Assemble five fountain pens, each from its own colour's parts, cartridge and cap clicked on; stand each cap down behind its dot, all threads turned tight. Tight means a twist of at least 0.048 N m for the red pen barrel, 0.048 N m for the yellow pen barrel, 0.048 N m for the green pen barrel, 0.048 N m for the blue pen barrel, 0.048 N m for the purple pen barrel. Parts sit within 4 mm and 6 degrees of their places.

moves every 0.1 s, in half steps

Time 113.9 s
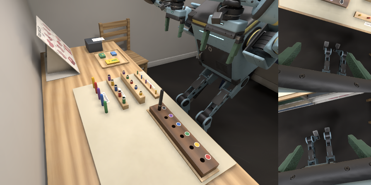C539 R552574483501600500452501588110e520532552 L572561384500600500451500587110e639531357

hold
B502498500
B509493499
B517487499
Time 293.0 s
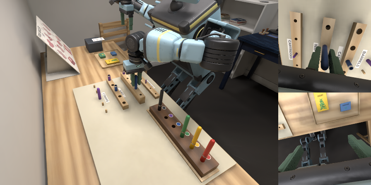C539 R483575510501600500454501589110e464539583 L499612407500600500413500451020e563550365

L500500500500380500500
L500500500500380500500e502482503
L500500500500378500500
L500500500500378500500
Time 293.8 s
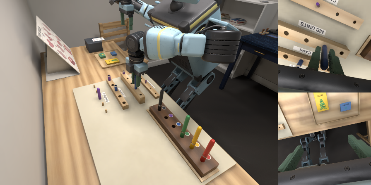C539 R483575510501600500454501589110e464539583 L500612407500600500567500426020e563544366

L500500500500380500500
L500500500500388500479
L500500500502430499500
L500500500500474500500
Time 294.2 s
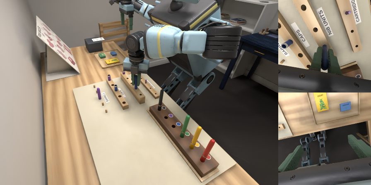C539 R483575510501600500454501589110e464539583 L500612407500600500598500482014e563542367

L500500500500496500500
L500500500500508500500
L500504500500550500500e497506500
L500510500500596500500
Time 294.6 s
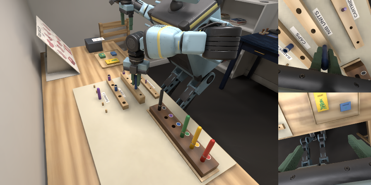C539 R483575511501600500454501589110e464539583 L500612407500600500591500458013e563542367

L500512500500618500500e499514496
L500514500500620500500e498514497
L500516500500620500500e501516494
L500518500500622500500
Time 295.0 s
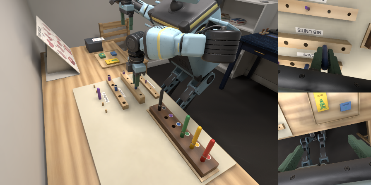C539 R483575511501600500454501589110e464539583 L500612407500600500525500403013e563544366

L500520500500622500500
L500522500500616500500
L500524500500590500500e499516496
L500524500502558499500e502508496
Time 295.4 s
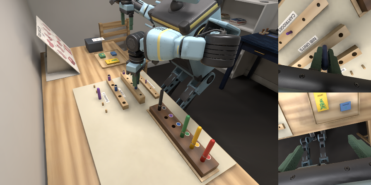C539 R483574511500600500454501589110e464539583 L500612407499600499454499411013e563547365

L500524500502542499500
L500526500502540499500
L500526500500540500500
L500528500502544499500
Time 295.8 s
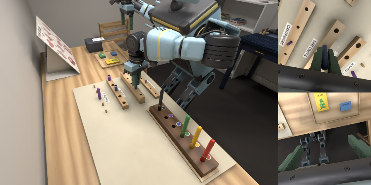C539 R483575511500600500454501589110e464539583 L499612407499600499432499426013e563548365

L500528500502568499500
L502528499502596499500e498518497
L502528499500612500500e502512496
L502528499500616500500
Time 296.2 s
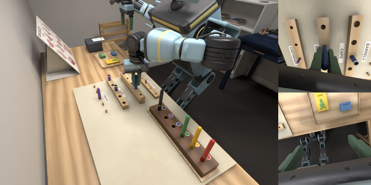C539 R483575511501600500454501589110e464539583 L500613407499600499400499492013e563549365

L500528500499616498500
L500528500499616498500
L500528500500616497500e498518497
L499502498500496500500
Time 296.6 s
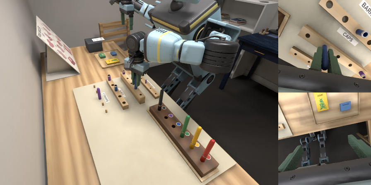C539 R483575511500600500454501589110e464539583 L499613407499600499422500563013e563551364

L499502498500446500500
hold
hold
hold
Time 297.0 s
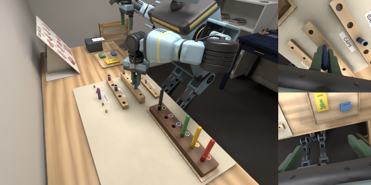C539 R483574511501600500454501589110e464539583 L499612407499600499409500541013e563551364

L499502498500500500510
L499502498500500500509
hold
hold
hold
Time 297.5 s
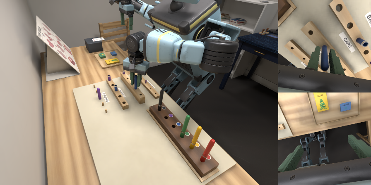C539 R483575510501600500454501589110e464539583 L499613406499600499409500541022e563551364

L500504500500484500500
L500508500500458500500
L501514502502434499500
L501518502503418500500
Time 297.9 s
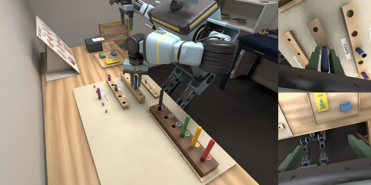C539 R483575510501600500454501589110e464539583 L499615407500600499400500507022e563552364

L500516500503420500500e500500500
L502514499502432499478e498498501
L500508500500456500500e498498501
L500504500500482500500
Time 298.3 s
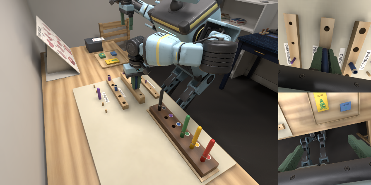C539 R483575511501600500454501589110e464539583 L499617407500600500406500465014e563552364

hold
hold
hold
L500486500
L500466500
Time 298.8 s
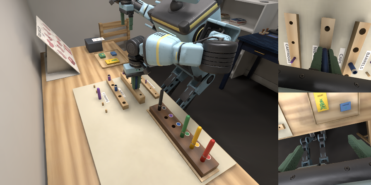C539 R483575510501600500454501589110e464539583 L499616407500600500406500465013e563551364

L500438500
L494424499500506500500
L478434501500532500500e487474513
L462458504500564500500e469484519
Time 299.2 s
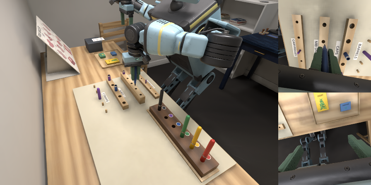C539 R483574510500600500454500589110e464539583 L498602407499600500403500474013e563546366

L447478503499588498500e459494522
L440492503498600501500e453504524
L435496504498606501500
L437498503498606501500
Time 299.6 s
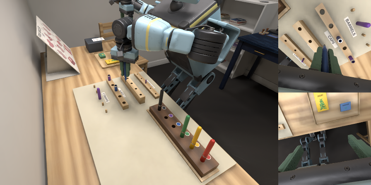C539 R483575510501600500454500589110e464539583 L485599407500600500410500544013e553546371

L446498501498600501500
L457502503500590503500
L468510502501562502500e480508513
L480520500500526500500
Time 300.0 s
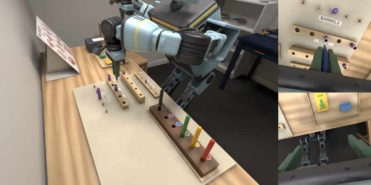C539 R483575510501600500454500589110e464539583 L475600408500600500453500588013e545549375

L490518500
hold
hold
hold
L500512500
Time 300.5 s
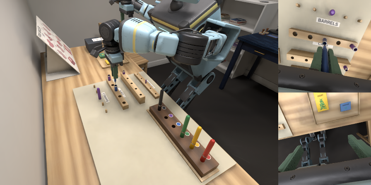C539 R483575510501600500454501589110e464539583 L474602408500600500455500589013e544550376

L501528502
L501538502
L500538500
L500536500
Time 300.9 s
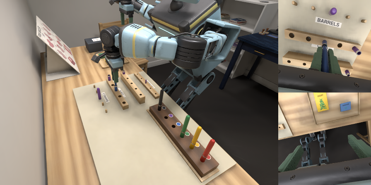C539 R483575510501600500454501589110e464539583 L474609408500600500455500589013e544554375

L500528500
L500526500
L500524500
L500524500
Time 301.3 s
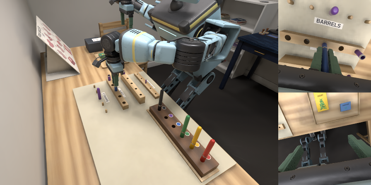C539 R483574511501600500454501589110e464539583 L474613408499600500455500589013e543556375

L502532499
L500532500
hold
hold
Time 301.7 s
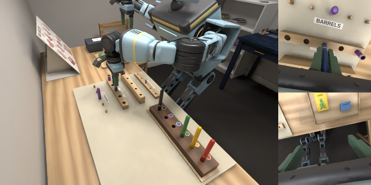C539 R483574511500600500454501589110e464539583 L474614408499600500455500589013e543556375

L502532499
L502530499
L502516499
L502496499
L500462500
L502428499e504462505
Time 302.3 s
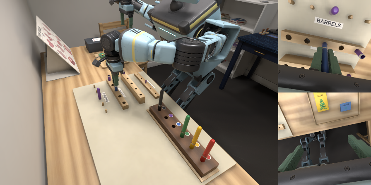C539 R483575510501600500454501589110e464539583 L474611408500600500455500589013e543555375

L510414490e513456500
L520422477e525464491
L539454452e545482473
L558478431e568494458
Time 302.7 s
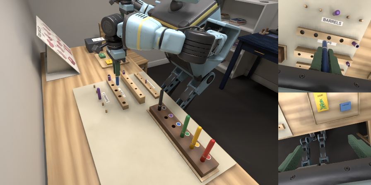C539 R483575511501600500454501589110e464539583 L479595403500600500455500589013e549548373

L569498419e577506453
L569502416e584510455
L566504419e580508464
L568504418e581512468
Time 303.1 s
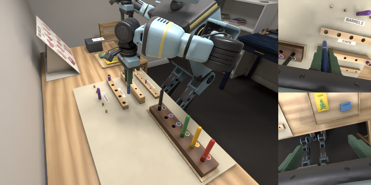C539 R483574510501600500454501589110e464539583 L494595385500600500455499589013e567549363

L569504419
L569504419
L568504418497498500500
L568504418
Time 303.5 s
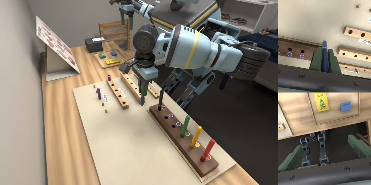C539 R483575510501600500454501589110e464539583 L509596368500600500454500589013e584553358

L568504420500500500500
L569504422
L573506434e570514499
L575508453e571510504
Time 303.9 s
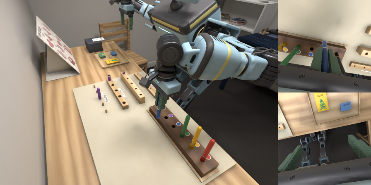C539 R483575510501600500454501589110e464539583 L524597352499600501454499589013e600557357

L574512481
L569518505
L546522510
L522526506
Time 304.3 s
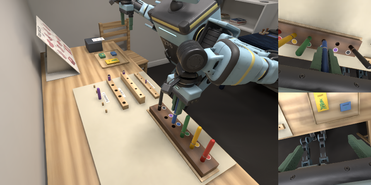C539 R483574511501600500454501589110e464539583 L538601350499600500454500589013e613561358

L504518502
L500506500
hold
hold
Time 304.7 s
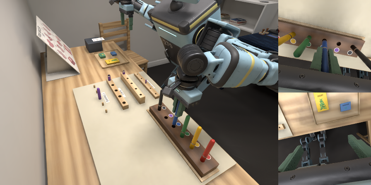C539 R483575510501600500454501589110e464539583 L539603351500600500454500589013e614562359

L500512500
L502524499
L502532499
L500534500
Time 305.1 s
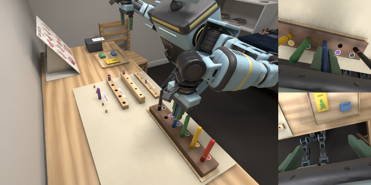C539 R483575510501600500454501589110e464539583 L539608350500600500454500589013e615563359

L500528500
L500522500
L500512500
hold
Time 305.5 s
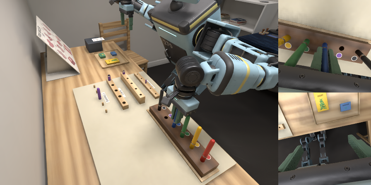C539 R483575510501600500454501589110e464539583 L539612350499600500454500589013e615564359

hold
L500500500500500500510
hold
hold
hold
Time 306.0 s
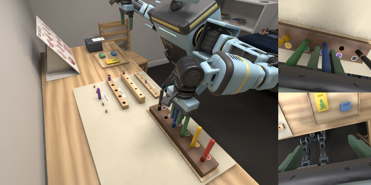C539 R483575510501600500454501589110e464539583 L539612350499600500454500589023e615564359

L506496505
L519488511
L534476522
L550464535
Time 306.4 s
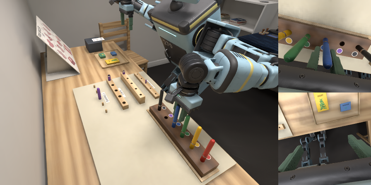C539 R483575510501600500454501589110e464539583 L543610353499600500454500589023e619564360

L537466558
L499480581
L468494593
L453500597e441478485
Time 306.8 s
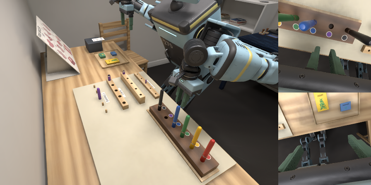C539 R483575511501600500454501589110e464539583 L544605369499600500454500589023e619564360

L451502598e429472486
L451504598
L451506598502500499500
L450508599
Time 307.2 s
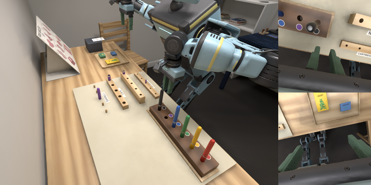C539 R483575510501600500454500589110e464539583 L533605389500600499454501589023e602558357

L451510598e398476502
L452510595e395476510
L450512596e391476518
L450512596e389480527
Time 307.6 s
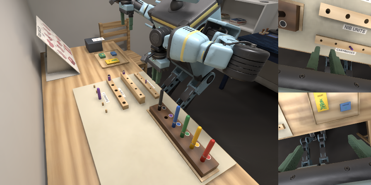C539 R483575510501600500454500589110e464539583 L522608410500600499454501589023e579553359

L455514590e398490531
L461516578e412496533
L471524555e437502526
L485530529e465510514
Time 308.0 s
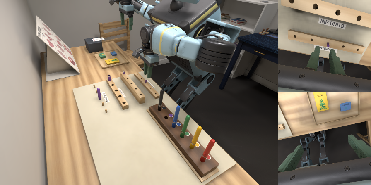C539 R483575511501600500454500589110e464539583 L514612427500600499454501589023e560551366

L493524510e485508507
L498512501e499506498
L500502500
hold
